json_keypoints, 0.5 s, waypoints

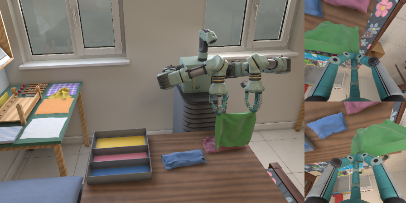R 555 -68 309, 29 0 -96, 65 73 20, 1, tips 0 -5 147, 8 5 146, -8 7 147. L 554 124 309, 30 -1 -95, -65 73 -21, 1, tips 0 5 148, 8 -7 148, -7 -7 148. Base. Camera 1638 -538 973, -88 11 -47, 13 99 -2
{"right": {"points": [520.0, -67.5, 423.8, 548.3, -75.6, 307.0, 562.3, -60.1, 311.3], "thumb": [0.0, -5.5, 147.1], "index": [8.4, 5.1, 145.9], "middle": [-8.0, 7.1, 147.2]}, "left": {"points": [518.7, 124.7, 423.8, 547.3, 131.8, 307.0, 561.2, 116.4, 311.4], "thumb": [0.0, 5.3, 147.9], "index": [7.8, -6.5, 147.6], "middle": [-7.2, -7.4, 147.6]}, "base": [0.0, 0.0, 0.000]}

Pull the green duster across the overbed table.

{"right": {"points": [519.9, -72.1, 423.6, 538.9, -90.2, 303.8, 571.7, -53.6, 314.0], "thumb": [0.0, 20.4, 129.6], "index": [-21.1, -12.0, 121.8], "middle": [21.6, -12.4, 121.4]}, "left": {"points": [518.6, 120.2, 424.4, 546.1, 129.0, 307.2, 562.3, 111.0, 312.3], "thumb": [0.0, -10.2, 139.3], "index": [-9.1, 5.2, 135.9], "middle": [9.2, 4.9, 135.9]}, "base": [0.0, 27.1, 0.000]}
